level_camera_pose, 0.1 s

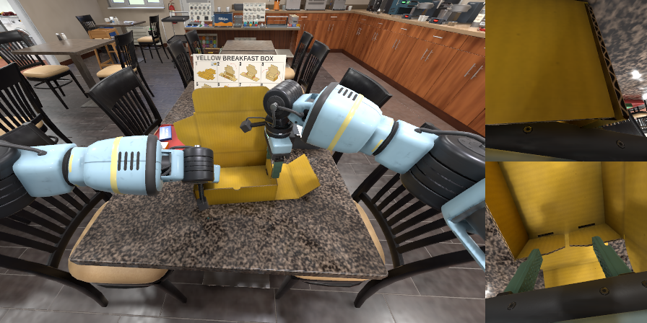R 92 381 384, 1 100 1, -9 -1 100, 72. L -142 436 381, -22 80 56, -97 -21 -7, 24. Base. Head 0 44. Camera 1222, 0 69 72, 100 0 0
R523595346501600501491499600072 L464609345478580556403479493024 B500500500 E500500

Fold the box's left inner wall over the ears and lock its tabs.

R523597346501600501491500600072 L463612346480580557402482492027
